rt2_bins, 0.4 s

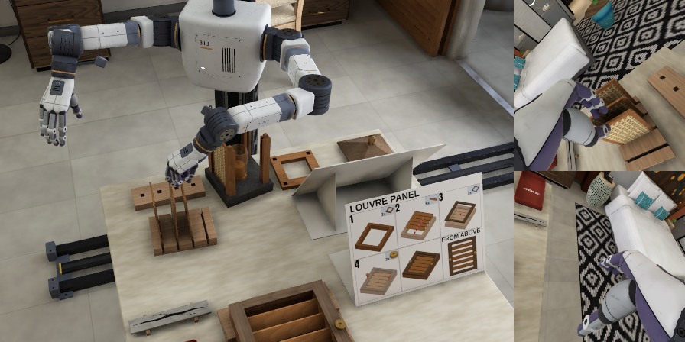R 668 -273 1131, 0 0 -100, 100 0 0, 96, tips 15 -12 123, 21 106 124, 4 106 125, -13 107 122, -28 104 102. L 655 32 988, 1 -4 -100, -45 89 -4, 16, tips 15 -31 124, 24 -62 125, 6 -62 125, -10 -40 66, -21 -39 59. Base. Camera 1735 462 2125, -71 -14 -69, -21 98 2

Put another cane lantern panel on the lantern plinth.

0 128 128 128 128 128 128 0 128 128 128 128 128 128 128 128 128 128 128 128 128 128 128 131 127 123 128 129 127 213 128 128 128 128 128 128 128 128 128 128 128 128 128 128 128 128 128 128
